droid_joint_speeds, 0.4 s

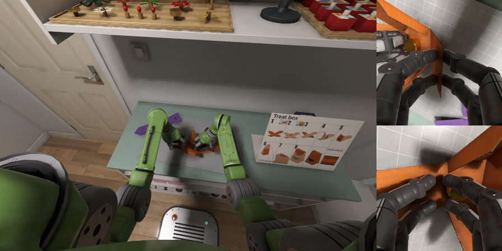R joints -14 4 34 61 160 122 49, 496 1 824, -10 36 -93, -25 89 37, 8, tips 19 -11 147, 18 13 147, -18 12 146, -18 -12 147. L joints -1 -28 70 67 63 -128 -22, 463 114 897, 8 -30 -95, -26 91 -31, 0, tips 18 8 146, 18 -8 146, -18 -8 146, -18 7 147. Torso joints 739. Base. Camera 105 11 1576, 58 9 -81, 15 -99 0

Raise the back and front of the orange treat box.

[0.00, 0.00, 0.00, 0.00, 0.00, 0.00, 0.00, 0.91, 0.000, 0.000, 0.000, 0.000, 0.000, 0.000, 0.000, 0.000, 0.000, 0.000, 0.000, 0.000, 0.00, 0.00, 0.00, 0.00, 0.00, 0.00, 0.00, 0.90, 0.000, 0.017, 0.001, 0.000, -0.015, 0.000, 0.000, -0.017, 0.001, 0.000, 0.018, 0.001, 0.000, 0.000, 0.000, 0.000]
